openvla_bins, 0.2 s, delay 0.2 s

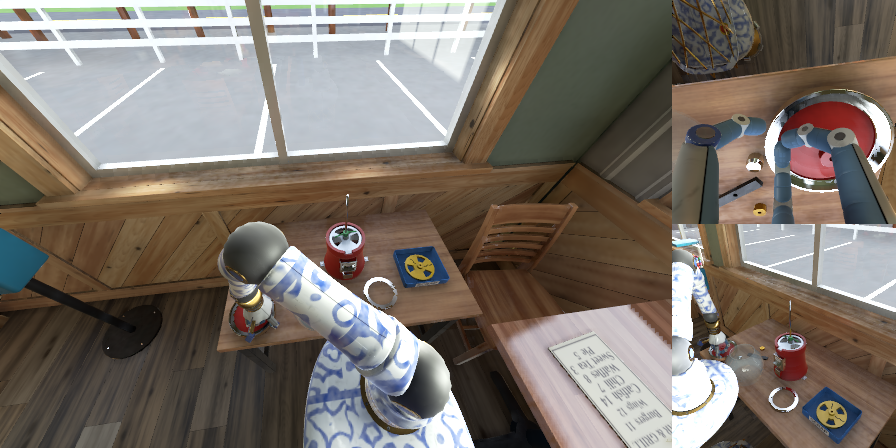R -254 344 804, -1 66 75, -87 -37 33, 14, tips 0 -31 141, 6 2 133, -7 2 133. Base. Head -7 49. Camera 882, 0 -66 -75

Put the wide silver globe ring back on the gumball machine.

128 131 130 128 127 127 0 128 128 128 128 128 128 128 128 128 128 128 128 128 128
